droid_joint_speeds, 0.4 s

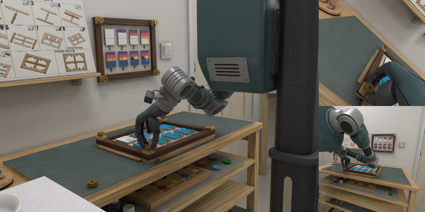R joints 44 13 -88 131 8 -115 88, 317 92 67, 0 0 -100, 100 8 0, 18, tips 15 29 124, 23 63 126, 6 61 125, -10 43 56, -22 42 51. Torso joints 701. Base. Camera -318 698 357, 68 -71 -19, -73 -69 -4

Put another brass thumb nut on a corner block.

[0.12, 0.19, -0.04, 0.10, 0.15, 0.41, -0.32, 0.96, -0.008, -0.035, 0.012, 0.003, 0.025, 0.008, 0.000, 0.011, 0.005, 0.000, 0.000, 0.000, 0.000, 0.000, 0.000, 0.000, 0.000, 0.000, 0.000]
